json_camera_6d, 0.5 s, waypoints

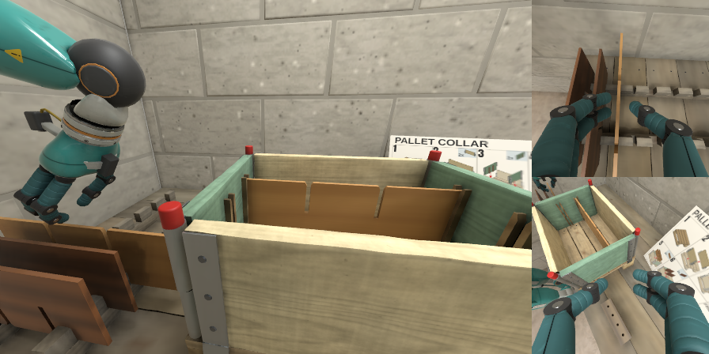R 454 -84 164, -52 55 65, 62 -27 73, 34, tips 0 -26 145, 12 25 147, -12 25 147. L -327 47 301, -59 73 35, 15 -33 93, 24, tips 0 21 145, 12 -20 146, -12 -20 146. Base. Head 3 20. Camera 1077, 0 -94 -34
{"right": {"position": [0.454, -0.084, 0.164], "rotation": [-0.582, -0.787, 0.204, 0.624, -0.271, 0.733], "gripper": 0.034, "thumb": [0.000, -0.026, 0.145], "index": [0.012, 0.025, 0.147], "middle": [-0.012, 0.025, 0.147]}, "left": {"position": [-0.327, 0.047, 0.301], "rotation": [-0.794, -0.601, -0.089, 0.148, -0.334, 0.931], "gripper": 0.024, "thumb": [0.000, 0.021, 0.145], "index": [0.012, -0.020, 0.146], "middle": [-0.012, -0.020, 0.146]}, "base": [0.000, 0.000, 0.000], "head": [0.051, 0.350]}

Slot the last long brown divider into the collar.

{"right": {"position": [0.454, -0.084, 0.164], "rotation": [-0.582, -0.787, 0.204, 0.624, -0.271, 0.733], "gripper": 0.034, "thumb": [0.000, -0.027, 0.146], "index": [0.012, 0.025, 0.147], "middle": [-0.012, 0.026, 0.147]}, "left": {"position": [-0.327, 0.073, 0.308], "rotation": [-0.801, -0.592, -0.087, 0.148, -0.337, 0.930], "gripper": 0.016, "thumb": [0.000, 0.016, 0.145], "index": [0.012, -0.016, 0.146], "middle": [-0.012, -0.016, 0.146]}, "base": [0.000, 0.000, 0.000], "head": [0.049, 0.350]}
